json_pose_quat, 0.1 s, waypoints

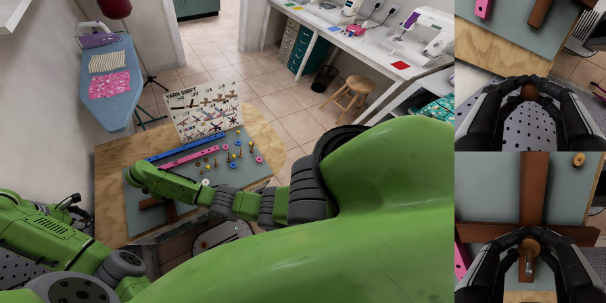R 394 158 50, -1 1 -100, -100 -4 1, 0, tips 19 -6 146, 18 6 145, -18 9 147, -18 -13 146. L 357 414 193, 0 0 -100, -92 -39 0, 0, tips 19 5 146, 18 -8 145, -18 -13 147, -18 12 146. Base. Camera 93 -26 785, 47 -21 -86, -42 -91 0
{"right": {"position": [0.394, 0.158, 0.050], "rotation": [0.001, -0.721, 0.693, 0.004], "gripper": 0.000, "thumb": [0.019, -0.006, 0.146], "index": [0.018, 0.006, 0.145], "middle": [-0.018, 0.009, 0.147], "ring": [-0.018, -0.013, 0.146]}, "left": {"position": [0.357, 0.414, 0.193], "rotation": [0.001, 0.834, -0.551, 0.000], "gripper": 0.000, "thumb": [0.019, 0.005, 0.146], "index": [0.018, -0.008, 0.145], "middle": [-0.018, -0.013, 0.147], "ring": [-0.018, 0.012, 0.146]}, "base": [0.000, 0.000, 0.000]}

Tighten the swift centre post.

{"right": {"rotation": [0.002, -0.325, 0.946, 0.003], "thumb": [0.019, 0.001, 0.143], "index": [0.018, -0.005, 0.141], "middle": [-0.018, -0.005, 0.140], "ring": [-0.018, 0.000, 0.141]}, "left": {"position": [0.357, 0.414, 0.194], "rotation": [0.000, 0.834, -0.551, 0.000], "thumb": [0.018, 0.001, 0.144], "index": [0.018, -0.003, 0.143], "middle": [-0.018, -0.003, 0.143], "ring": [-0.018, 0.003, 0.143]}}
